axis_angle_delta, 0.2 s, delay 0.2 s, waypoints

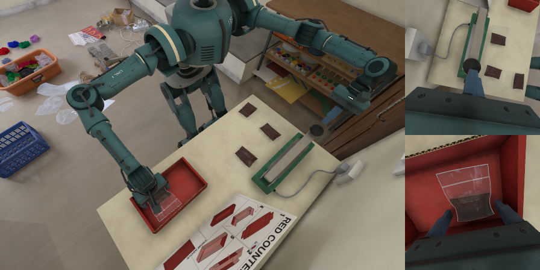R 378 -548 27, 6 0 -100, 1 -100 0, 97. L 631 83 228, 0 -46 -89, -100 -1 1, 0. Base. Camera 597 -526 779, -35 35 -87, 67 74 3

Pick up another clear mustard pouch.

right position: 0.0 0.5 6.6; rotation: -0.15 -0.27 -0.95 0.6; gripper: 11.0
left position: 0.0 0.0 0.0; rotation: 0.21 -0.31 0.93 0.5; gripper: 0.0
base: 0.0 0.0 0.0
